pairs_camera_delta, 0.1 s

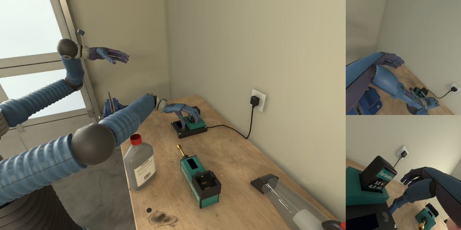R 89 43 975, 62 76 22, 70 -41 -58, 84, tips 15 -8 142, 23 91 142, 6 91 142, -11 92 137. L -260 -274 939, 92 39 -3, -21 43 -88, 116, tips 15 27 139, 23 -111 142, 6 -111 142, -11 -111 137. Camera 636, -5 -85 -53

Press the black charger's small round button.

R: position x=-2 y=-17 z=-10 rotation rx=-0.1 ry=+0.1 rz=-0.1 grip=-1 thumb thumb_x=+0 thumb_y=+0 thumb_z=-1 index index_x=+0 index_y=-1 index_z=+0 middle middle_x=+0 middle_y=+0 middle_z=+0 ring ring_x=+0 ring_y=+1 ring_z=+0 | L: position x=-1 y=-1 z=+0 rotation rx=+0.1 ry=+0.1 rz=-0.1
